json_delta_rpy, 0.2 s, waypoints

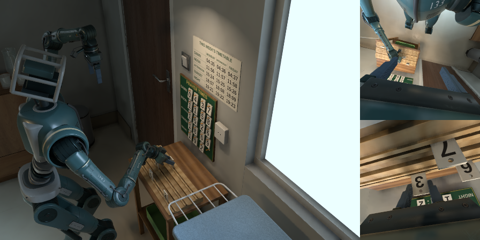R 561 -156 764, 71 -2 -70, 4 100 1, 39. L 285 46 1265, 0 0 -100, 0 100 0, 110. Camera -59 -1370 1930, 41 73 -55, 86 -50 -2

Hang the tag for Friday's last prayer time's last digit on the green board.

{"right": {"position": {"x": 21.5, "y": -15.6, "z": 22.0}, "rotation": {"roll": 0.0, "pitch": 0.1, "yaw": 0.0}, "grip": 0.27}, "left": {"position": {"x": -0.3, "y": 0.1, "z": 0.1}}}
